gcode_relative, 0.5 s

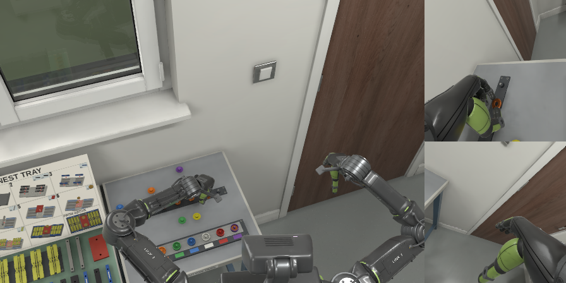R 452 -280 1038, 0 0 -100, 100 0 0, 96, tips 15 -12 123, 21 106 124, 4 106 125, -13 107 122, -28 104 102. L 531 147 834, -1 0 -100, -87 50 0, 9, tips 18 -29 106, 18 -62 108, 6 -44 68, -9 -41 61, -21 -40 55. Base. Camera -444 207 2406, 62 -5 -78, -8 -100 0

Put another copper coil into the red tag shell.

T1 G91 G1 X-0.4 Y0.1 Z0.2
T2 G91 G1 X-112.4 Y-29.3 Z2.3 A0.2 B-0.4 C-18.2 S6.5
